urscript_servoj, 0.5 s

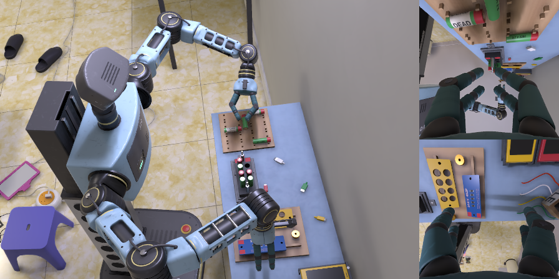R joints 116 49 -113 94 -73 86 -60, 502 -246 155, 0 0 -100, 19 -98 0, 112, tips 19 -66 131, 19 66 131, -19 66 131, -19 -66 131. L joints 86 83 -97 102 -34 71 1, 413 246 121, -5 -84 -54, 100 -4 -3, 17, tips 19 17 131, 19 -17 131, -19 -16 131, -19 16 131. Torso joints 619. Base. Camera 531 -813 1411, -14 59 -80, 99 11 -9
servoj([2.0310, 0.8609, -1.9691, 1.6458, -1.2798, 1.5086, -1.0423]) # right
rq_move(0) # right
set_thumb([0.019, -0.066, 0.131]) # right
set_index([0.019, 0.066, 0.131]) # right
set_middle([-0.019, 0.066, 0.131]) # right
set_ring([-0.019, -0.066, 0.131]) # right
servoj([1.5057, 1.4470, -1.6998, 1.7861, -0.5941, 1.2323, 0.0235]) # left
rq_move(216) # left
set_thumb([0.019, 0.017, 0.131]) # left
set_index([0.019, -0.017, 0.131]) # left
set_middle([-0.019, -0.016, 0.131]) # left
set_ring([-0.019, 0.016, 0.131]) # left
set_torso([0.619])
set_base([0.000, 0.000, 0.0000])

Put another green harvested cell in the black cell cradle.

servoj([2.0306, 0.8597, -1.9694, 1.6447, -1.2805, 1.5085, -1.0423]) # right
servoj([1.4594, 1.5910, -1.7178, 1.8280, -0.7229, 1.0990, 0.0579]) # left
set_base([0.000, 0.000, -0.0001])
